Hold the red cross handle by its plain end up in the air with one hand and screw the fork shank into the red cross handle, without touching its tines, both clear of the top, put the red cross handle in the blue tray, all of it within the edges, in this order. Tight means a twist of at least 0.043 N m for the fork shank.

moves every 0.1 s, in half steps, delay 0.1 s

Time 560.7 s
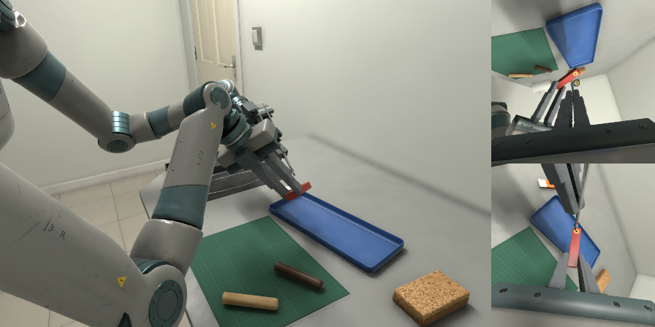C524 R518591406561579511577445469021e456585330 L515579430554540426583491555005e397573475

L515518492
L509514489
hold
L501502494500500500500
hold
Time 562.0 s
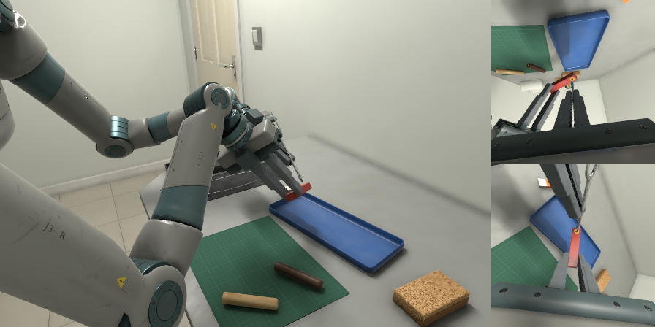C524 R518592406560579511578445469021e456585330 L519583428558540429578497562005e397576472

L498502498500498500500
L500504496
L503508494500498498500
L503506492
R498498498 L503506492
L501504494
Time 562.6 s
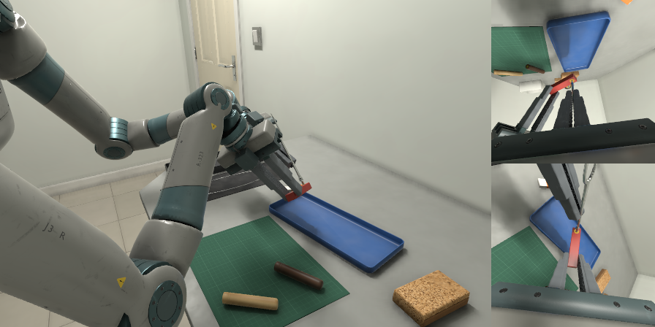C524 R518592406560579511578445469021e456585330 L519585428559539430577497563005e397577471

L501502494500502498500
L500502496507512493500
L502500496514526485500
L502498498521540478500
L504498498525548473500
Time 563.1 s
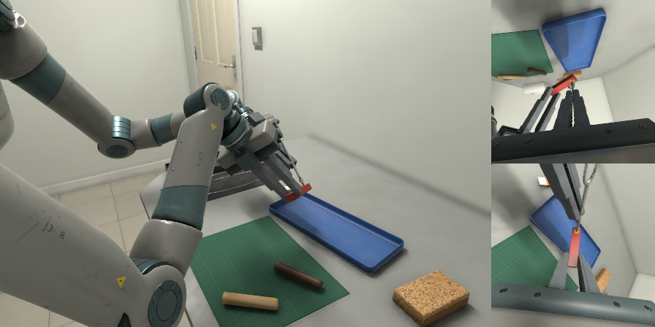C524 R518592406561579510577445469021e456585330 L520585428554539426583490556005e399576471

L504498496530556467500
L504498496534562464500
L504496496539570460500
L504496496541576456500
L505496494544582453500e614430492
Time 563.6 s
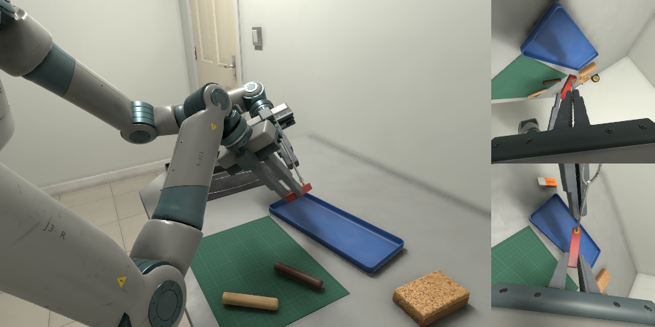C524 R518592406561579510577445469021e456585330 L521585428529547416591460509005e415567474

L505496494546586449500
L505494492548592445500
L503494492551596443500
L501494490551598443500
L501494490551600443500
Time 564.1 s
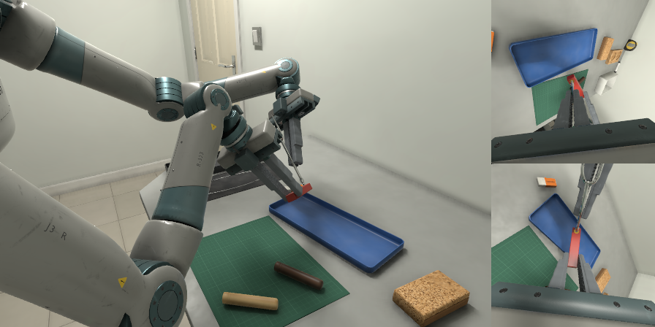C524 R518592406561579510577444469021e456585330 L522584428497570428552440439005e438551473

L499492490551600443500e551432498
L499492490551602443500e536438506
L497492492549600443500e521454510
L495492491546596447500
L493492493544592449500
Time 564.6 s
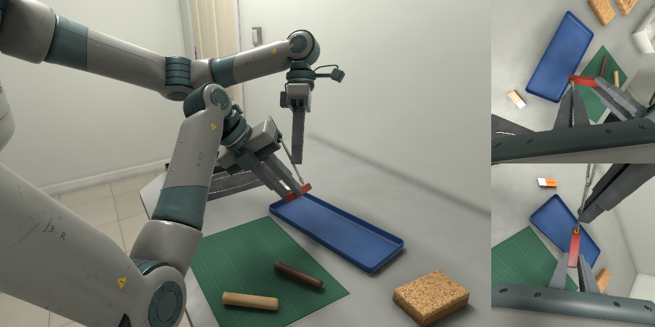C524 R518592406561579511577445469021e456585330 L522583427492594467470466411005e448537473

L493492493541584454500
L495494493528558469500
L496494496514530485500
L498496496
hold
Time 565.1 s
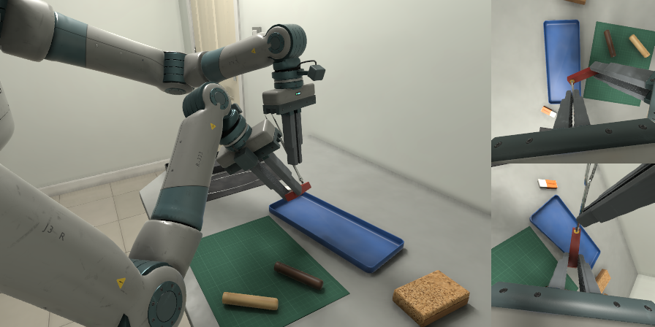C524 R518592406561579512577445469021e456585330 L521582426507599490427498431005e446534476

hold
L498498496498500500510
L498500496
hold
L498500498496492504500
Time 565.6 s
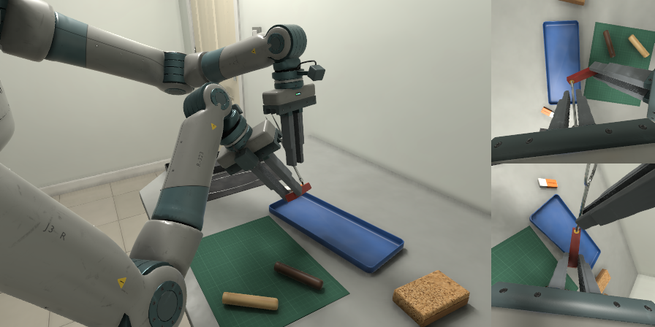C524 R518592406560579511578445469021e456585330 L521583426507599489427498431015e446534476

L500502500481460522500
L502504500463424542500
L502504502449396559500
L500504502443386564500
L498504500443384564500
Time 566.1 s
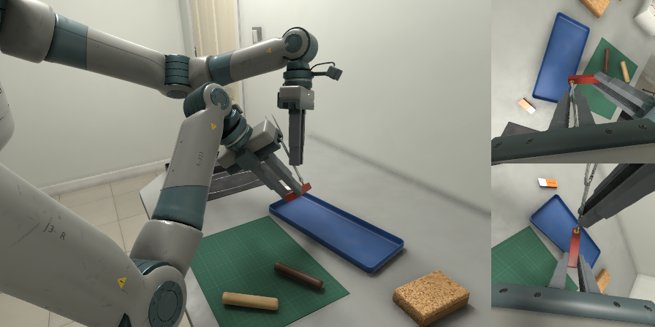C524 R518592406560579511578445469021e456585330 L522584426492594467468467411015e447536474

L496504500443384564500
L496504498443386564500e445566506
L496504498443386564500
L496502496443384564500
L496502498442384566500
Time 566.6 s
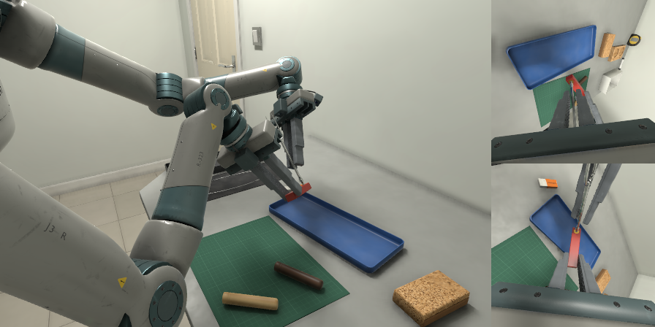C524 R518592406560579511578445469021e456585330 L521585426501566425561440448015e438548474

L496500496440384566500e366596507
L498500496441386564500
L499500494445392558500
L499498494450402553500
L499496494466436534485
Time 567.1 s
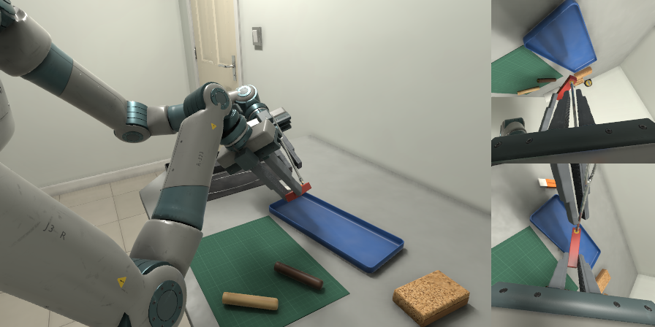C524 R518592406560579511578445469021e456585330 L521586426544543421590477538015e410567477

L500496496494494503500
L501498494523548472500e565478495
L503498494542586450500
L501498494551604439500
L499496494557614436500
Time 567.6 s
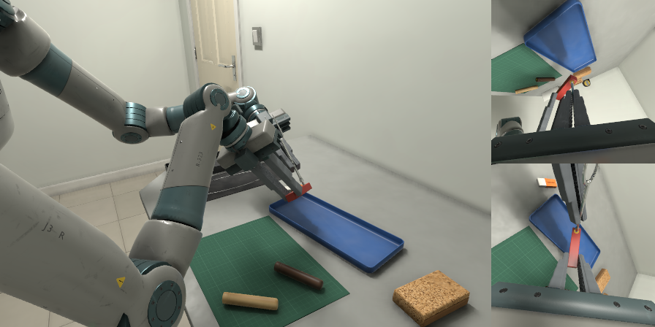C524 R518592406561578511577444469021e456585330 L521586426537544418592468525005e409567477

L496494496560616434500
L497494494560618432500
L496496496560618432500
L496496496560618434500
L496498498560618434500e569438477
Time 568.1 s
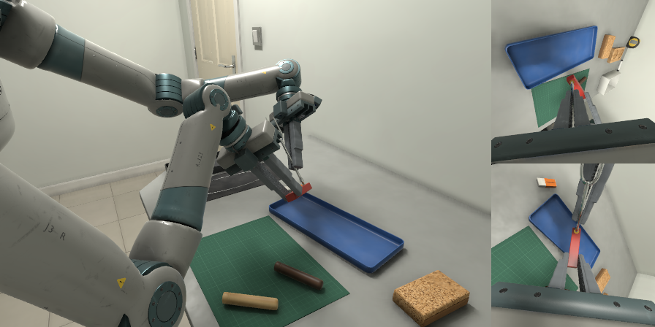C524 R518592406561578511577444469021e456585330 L521586426496571430548440436005e438548474

L496498498558618434500
L496498498558618434500
L498498498558618434500
L498498498555612438511
L498498498525554473500
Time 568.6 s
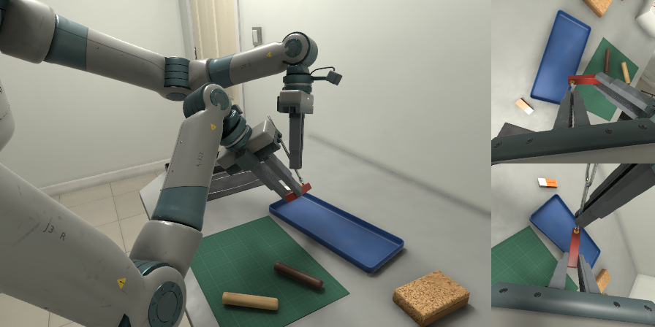C524 R518592406561579511577445469021e456585330 L521586426496597476452477415006e447537473

L498496496488478515500
L500498498456414547500
L500498498443390562500
L496498498440384566500
L496496498440384566500e470550495
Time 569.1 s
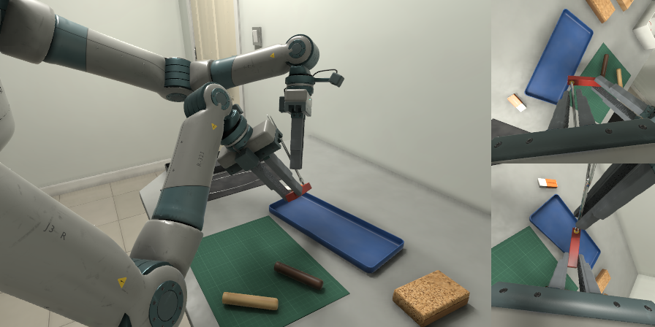C524 R518592406560579511578445469021e456585330 L522586426490591460483458411016e447538473

L496498498443384564500
L498498498443384564500
L498498498443384564500
L498498498442384566500
L498498498442384566500e370594510
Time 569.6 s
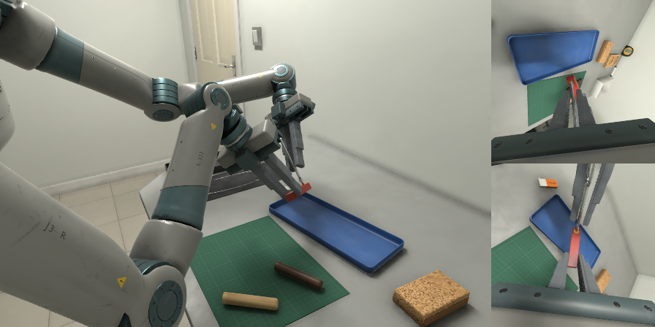C524 R518592406560579511578445469021e456585330 L521586426507561421572442461016e434551475

L498498498441384564500
L498496496443392560500
L498496498448400555500
L498494498461426540484
L498496496489482509500
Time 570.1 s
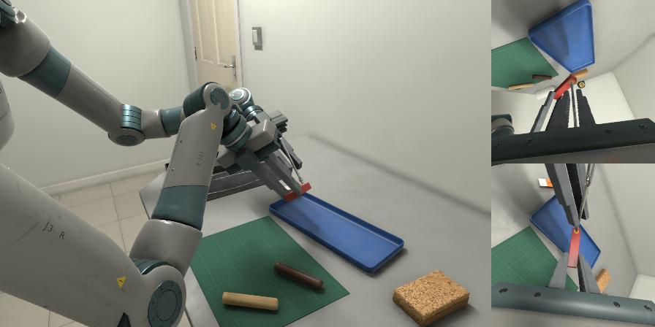C524 R518592406560579511578445469021e456585330 L521586426550541424586484548016e406569477

L500496496519538478500
L502498496539580454500e609456498
L502498496551602443500
L498496496555612436500
L496494496560616434500
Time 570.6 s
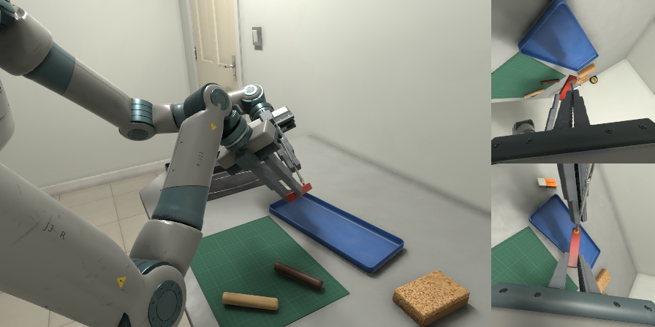C524 R518592406561578511577444469021e456585330 L522586426529547416591461510004e414565477

L497496494560616432500
L496496496560616432500
L496498496560616434500
L498498498560616434500
L498498498560618434500e552448484
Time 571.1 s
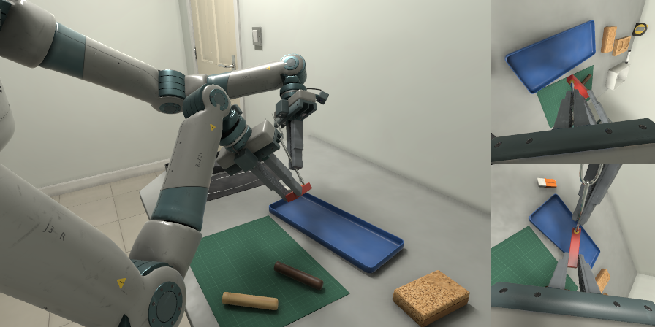C524 R518592406561578511577444469021e456585330 L521586426492577436534442426005e441546474

L498496498558618434500
L498498498558618434500
L498498498557616436512
L496498498532568463500
L498496498495492506500
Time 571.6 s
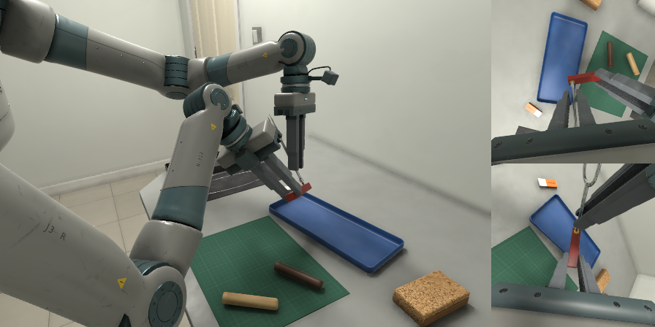C524 R518592406561579511577445469021e456585330 L521586426501599483440487421017e447536474

L498498498461426542500
L500498498445392560500
L498498496441384564500
L498496498440384566500
L496498498443384564500e454562501
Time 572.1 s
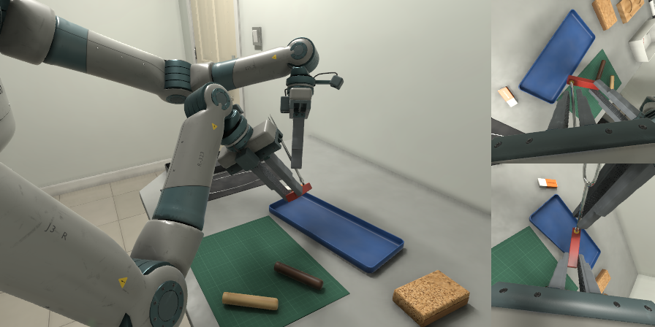C524 R518592406560579511578445469021e456585330 L521586426489587452499452412017e446539473

L498498498443384564500
L498498496443384564500
L498498498441384564500
L498498498441384564500
L498498498440384566500
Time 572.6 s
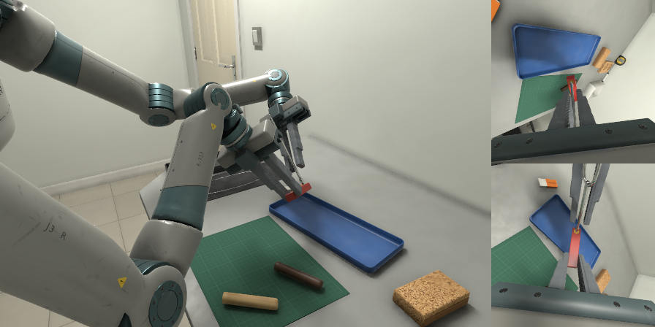C524 R518592406560579511578445469021e456585330 L521586425513556418581446476017e431555475

L498496498443390562500
L498496498447398557500e374568494
L498496498455412547500
L498496496468440533500
hold
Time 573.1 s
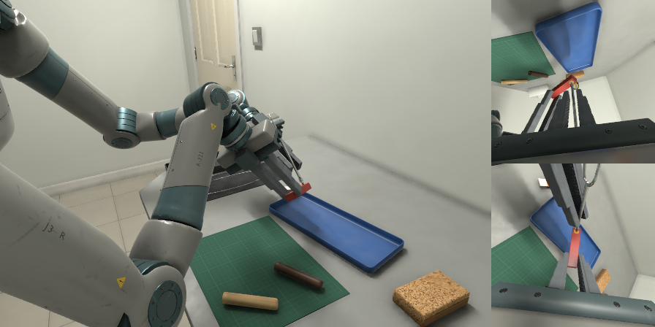C524 R518592406560579511578445469021e456585330 L521586426555540427582491557017e402571476

hold
L500498496498498500500
hold
hold
L498498496516530484484
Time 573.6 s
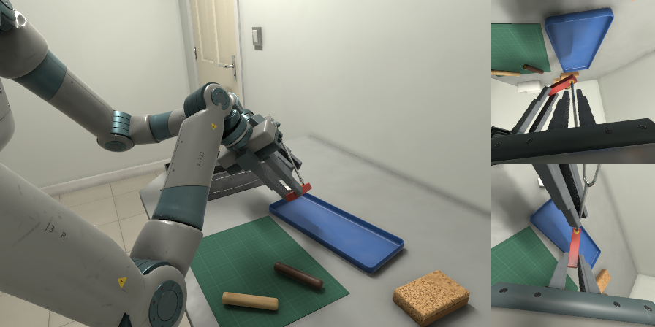C524 R518592406560579511578445469021e456585330 L521586426560539430577497564017e397573476

L498498496532560467500
L500496498544588451500
L500498496551602443500
L500496496555610438500e648420490
L498496496558614434500
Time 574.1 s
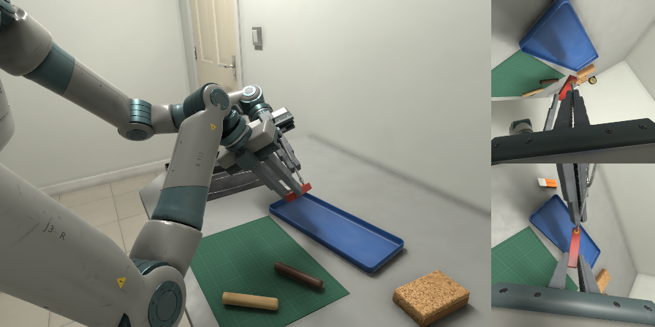C524 R518592406561579511577444469021e456585330 L522586426531546417592462513004e413565477

R496498498500498502500 L496496496560614434500
R496498498 L496496498560614434500
L496496498560616434500
L498496498560616434500
L498498498558616434500
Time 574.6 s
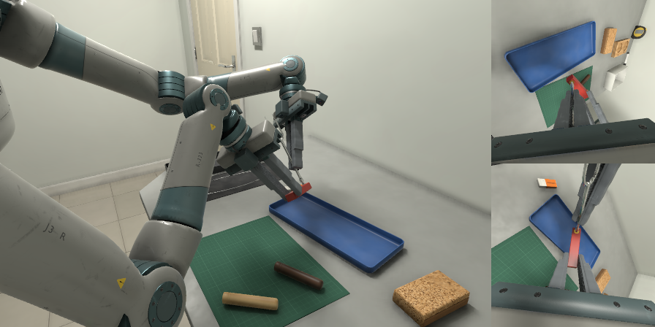C524 R518592406561579511577445469021e456585330 L521586425492575435537441428005e440546473

L498498498558616434500
L498498498556616434500e518470504
L498498498555616436500
L498498498537582456511
L500496498502508496500
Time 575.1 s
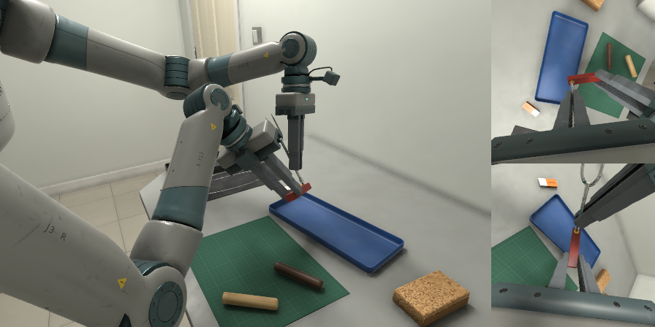C524 R518592406560579511578445470021e456585330 L521586426499598482443485420010e447537474

L498498498468438535500
L500498498447396559500
L498500496440384566500
L498496496440382566500
L496496498443384564500
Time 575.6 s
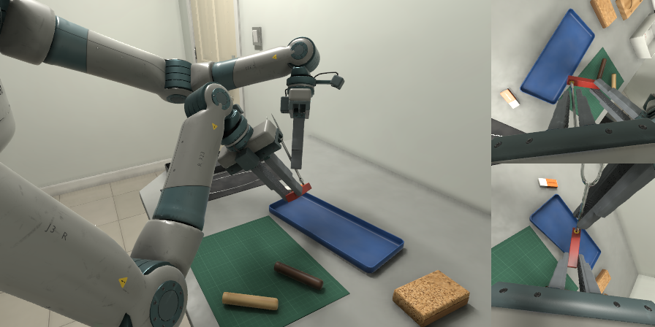C524 R518592406560579511578445470021e456585330 L522586425488588454495453412016e447539472

L498496498443384564500e437568509
L498498498443384564500
L498500498442384566500
L498498498442384566500
L498498498441384564500e362594507
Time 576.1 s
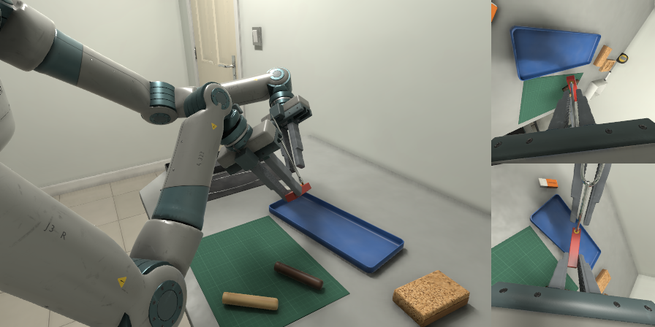C524 R518592406560579511578445470021e456585330 L521586425511558419579446472016e432553475

L498496498443388562500
L498496498447396557500
L498496498452408551484e388556492
L498496496477458522500
L498498496507518489500
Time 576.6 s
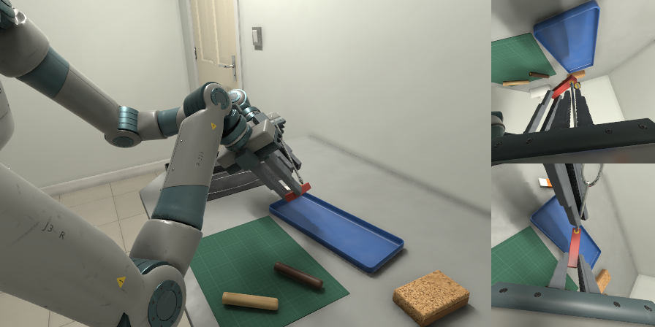C524 R518592406560579511578445470021e456585330 L521586425554541426583490555005e403570477

R500498498502502498500 L502496496532568461500
L502498496546596447500
L500498496553608439500
L496496496558614434500
L496494496560616432500
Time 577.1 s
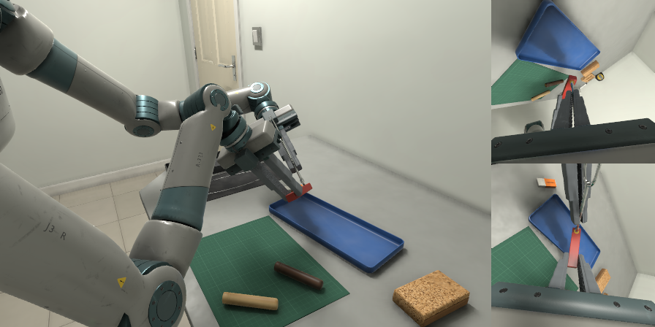C524 R518592406561578510577444468021e456585330 L522586425523549416589455498005e418563477

L496494498560616432500
L498496498560616434500
R498498498 L498498498560616434500e583430473
L498498498560618434500
L498498498558618434500
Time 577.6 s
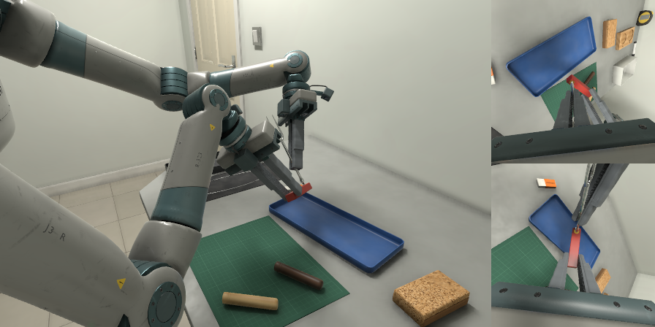C524 R518592406561578511577444468021e455585330 L521586425490580441522444420005e443544473

L498496498558618434500
L498498498558616434500
L498496498546592449511
L498498498509522489500
L498498498473450529500
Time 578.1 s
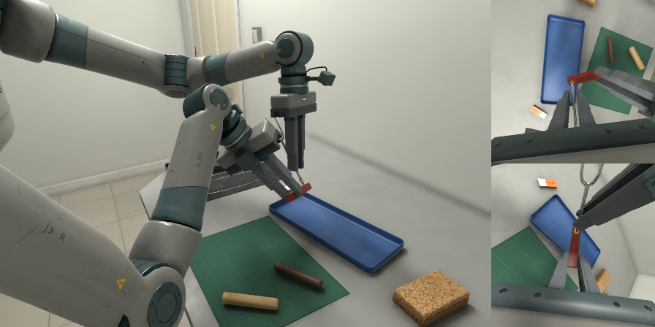C524 R518592406561579511577445469021e455585330 L521586425502599485436490424016e447536475

L500500500450402555500
L498498498443386564500e496534479
L496498496442384566500
L496496496442384566500
L496496496443384564500
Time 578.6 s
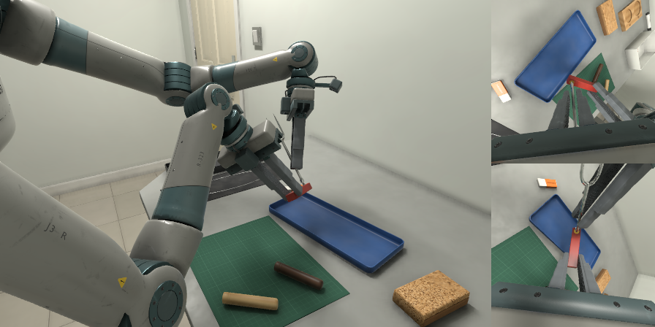C524 R518592406561579511577445469021e456585330 L522586425489584446511447416016e446540472

L498498498443384564500
L498498500443384564500
L500498500443384564500e380594513
L498496498441384564500
L498498498443386564500
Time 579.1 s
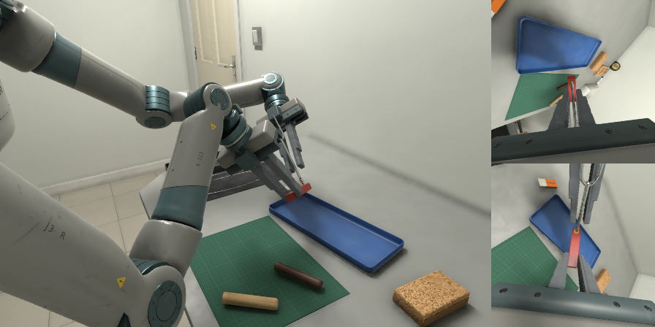C524 R518592406561579511577445469021e455585330 L522586426518553417586450487016e427556476

L498498498445394558500
L498496496450404553484e382558491
L498496496471446529500
L498496496500506496500
R500498498500500500500 L500496496528558467500
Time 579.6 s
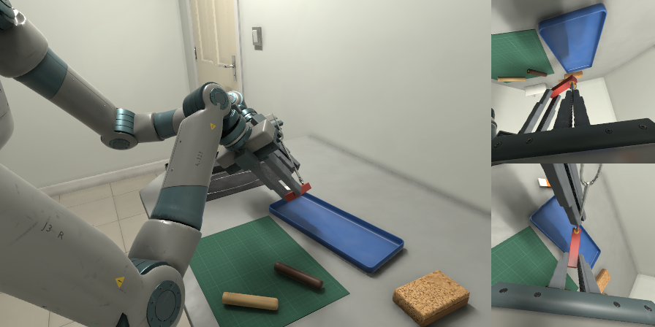C524 R517592406561579511577445469021e456585330 L521586425555540427582490556005e400571476

L502498496546592449500
L500498496553606439500
L498496496558614434500
L496494496560616434500
L496494496560616432500
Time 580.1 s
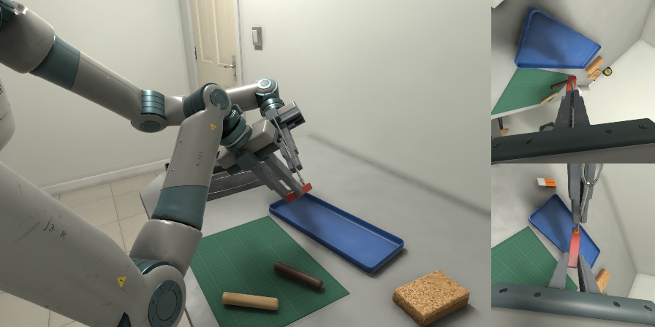C524 R518592406561579510577444469021e456585330 L522586425516553417584448483004e423559476

L496496496560616434500e608418472
L496498498560616434500
R498498498500498502500 L498498498560616434500
L498498498558616434500
L498498498558616434500
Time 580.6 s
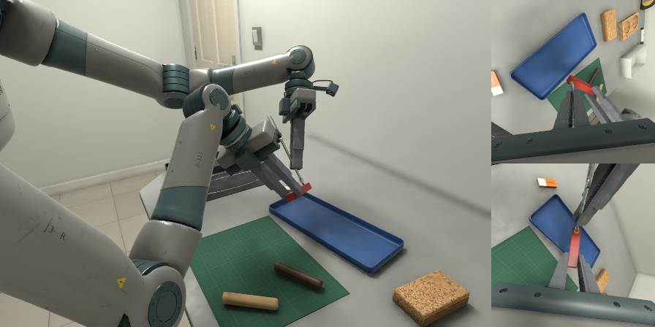C524 R518592406561579511577445469021e455585330 L521586425489585449506449414005e445542472

L498498498557616436500
R498498500 L498498498553610439500
L498498498537578458500
hold
hold
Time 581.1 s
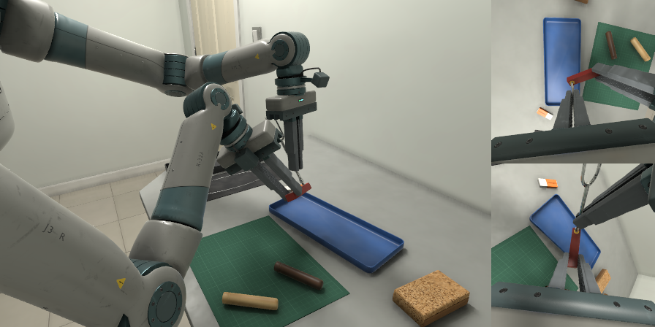C524 R518592406560579511578445469021e456585330 L521586425506599489429496430005e446535475

hold
L498496496500500500500
L498496496498494504511
L496496496481462522500
L498498498463424542500e513518473
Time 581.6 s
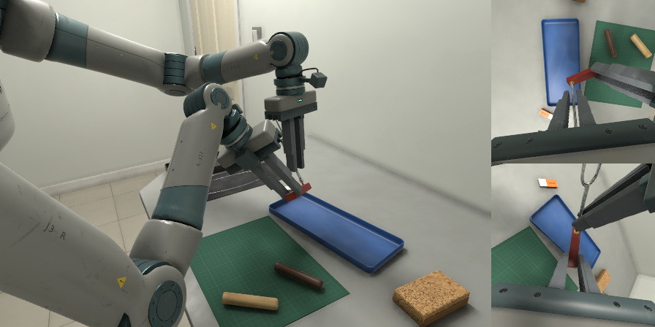C524 R518592406560579511578445469021e456585330 L521586425505599488429496430016e446535476

L498498498449394559500
L500500498445386564500
L498498498443384564500
L498498498443384564500
L496498498443384564500
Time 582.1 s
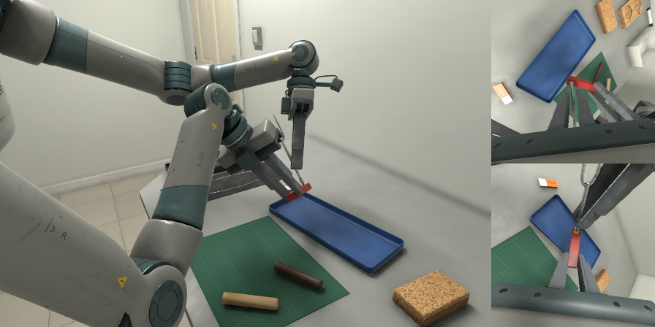C524 R518592406560579511578445469021e456585330 L522586425489585448507448415016e446540472

L498498498443384564500e426576512
L498498498443384564500
L498498498442384566500
L498498500442384566500
L498498500443386564500
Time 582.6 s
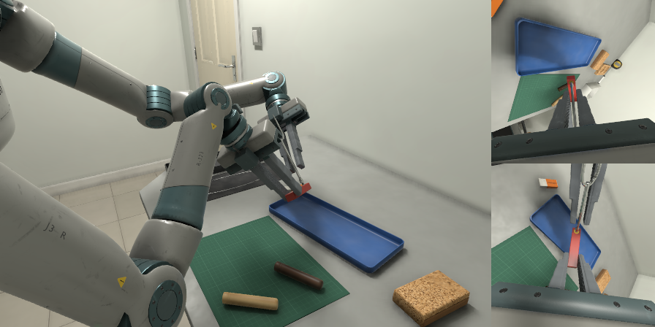C524 R518592406560579511578445469021e456585330 L521586425516554418585449483016e428556475

L498496498445392558500e364578497
L498496496450402553500
L498494496466434534484
R500498496 L498496496496494504500
L500498496523548472500
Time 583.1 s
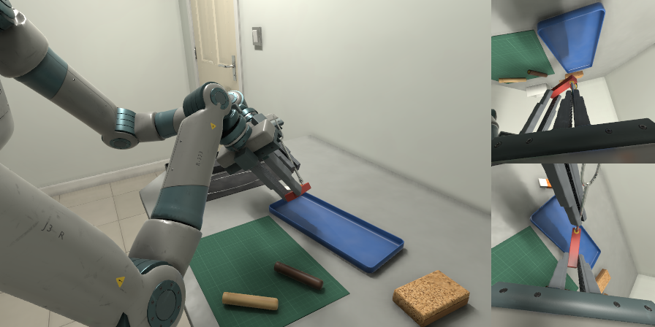C524 R517592406560579511578445470021e456585330 L521586425555540427582490556005e401571476

L502498496542586450500
L502498498551604441500
L498496496557614436500
L496494496560616434500e645408482
L496494496560616432500
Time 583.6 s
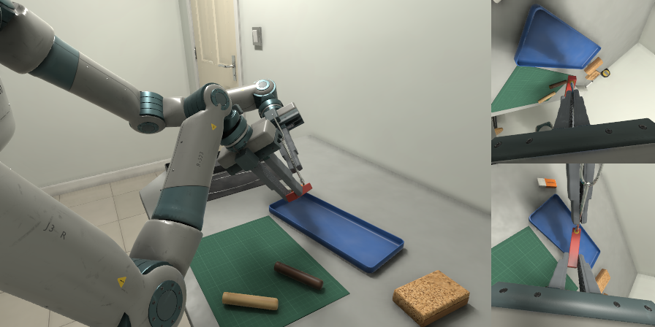C524 R518592406561579511577444469021e456585330 L522586425517553417586450486004e422560477

L496496498558616434500
L498496498558616434500
L498498500558616434500
L498498500558616434500
L498496500558616434500
